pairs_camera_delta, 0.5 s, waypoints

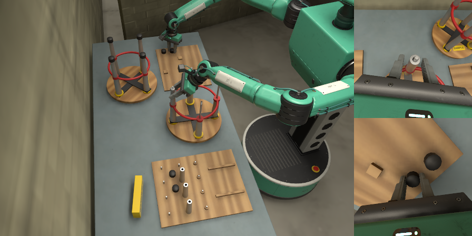R -29 -419 1803, 0 61 79, -87 -39 31, 29. L -19 -112 1299, -70 39 60, 8 -79 61, 38. Base. Camera 1172, 0 -62 -79

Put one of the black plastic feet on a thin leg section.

R: position x=+2 y=+5 z=-86 rotation rx=-0.2 ry=+1.9 rz=+2.6 grip=-29 | L: position x=+34 y=-18 z=-75 rotation rx=-0.1 ry=-1.6 rz=-1.7 | base forward=+0 left=+0 turn_left=+0.0
